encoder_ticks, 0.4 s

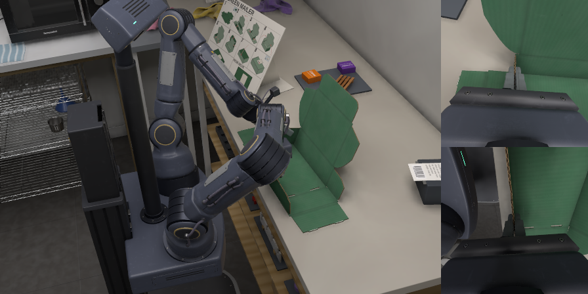R joints 15 32 64 115 -43 74 -26, 335 -61 46, 0 0 -100, 99 12 0, 3. L joints -12 14 19 131 -93 44 106, 449 125 63, 72 9 -69, 12 -99 0, 2. Torso joints 433. Base. Camera -16 -1250 1109, 13 79 -60, 97 -22 -7
2220,2412,2772,3358,1554,2885,1748,3,1910,2213,2268,3535,987,2546,3254,2,433,0,0,2048

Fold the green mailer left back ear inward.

2218,2413,2770,3358,1552,2885,1750,0,1892,2307,2293,3678,641,2771,3631,1,432,0,0,2048
